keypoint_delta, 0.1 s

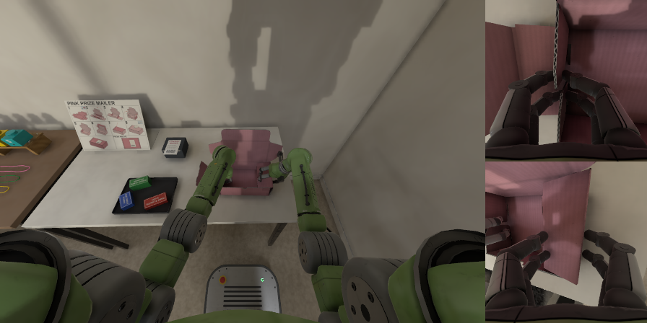R 124 696 440, -35 90 24, 93 35 6, 54, tips 18 -35 147, 18 35 146, -18 35 146, -18 -36 147. L -108 747 461, -13 98 17, 99 14 -1, 0, tips 18 -1 143, 18 -15 143, -18 -9 141, -18 5 140. Base. Head 0 52. Camera 774, 0 79 62, 100 0 0

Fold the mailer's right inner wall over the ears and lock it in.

R492503497517508514507496513t500505500i500495500m500495500r500501499 L499511498500500497500500497t499496498i500512496m500512495r500492497 B500500500
